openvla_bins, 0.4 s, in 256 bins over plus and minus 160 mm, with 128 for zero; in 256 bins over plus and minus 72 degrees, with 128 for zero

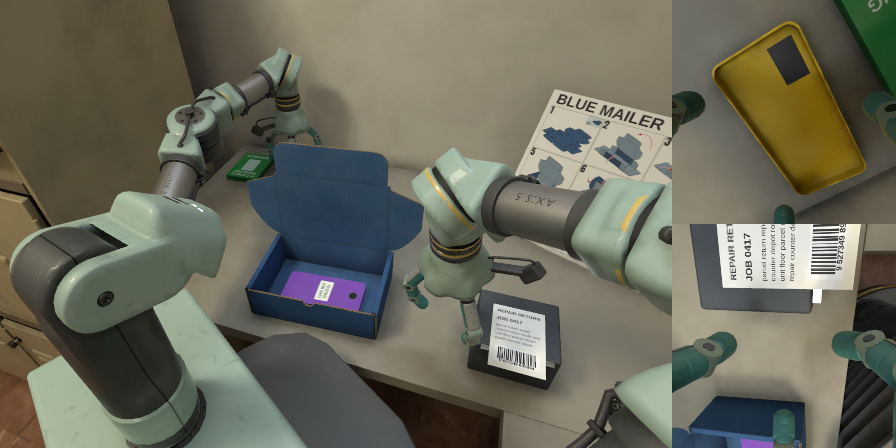R 174 122 608, 20 65 73, -74 59 -32, 77, tips 0 -46 146, 41 23 147, -40 23 147. L -107 -166 1090, 5 77 64, -90 -25 36, 123, tips 0 69 147, 60 -35 147, -60 -35 146. Base. Camera 615, -5 -77 -64

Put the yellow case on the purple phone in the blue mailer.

128 128 128 128 128 128 138 128 128 128 128 128 128 128 128 128 131 143 142 128 127 128 220 128 128 128 128 128 128 128 128 128 128 128 128
